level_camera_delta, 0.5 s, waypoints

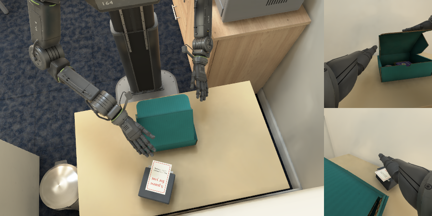R -81 892 279, 58 81 7, 36 -17 -92, 25, tips 47 87 63, 22 120 81, 3 129 86, -15 122 82, -33 102 73. L 81 953 492, -51 69 -51, -37 36 86, 25, tips 47 -87 62, 22 -121 81, 3 -128 85, -14 -122 82, -34 -103 72. Base. Camera 1051, -3 92 39, 100 3 0

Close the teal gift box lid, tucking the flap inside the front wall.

R566529505506457516501t500500500i500500499m500500500r500500500l499501497 L433477525508515458499t500500500m500500501r499500500l500500500 B500500500
